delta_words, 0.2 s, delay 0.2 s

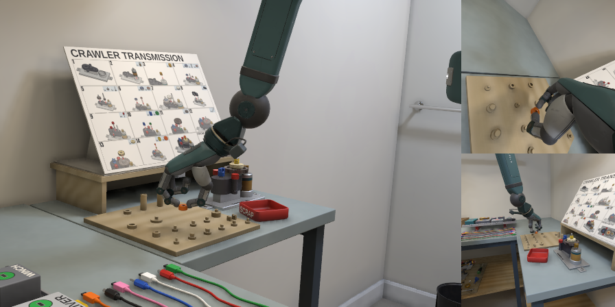R -80 288 1031, -3 100 8, -99 -4 11, 5, tips 18 32 107, 19 60 109, 7 45 66. Base. Camera 336, 1 17 99, 100 -5 0

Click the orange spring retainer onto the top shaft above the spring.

R right 18 up 74 away 45 cw 5 close 5t500511494i502487493m500500498 B500500500
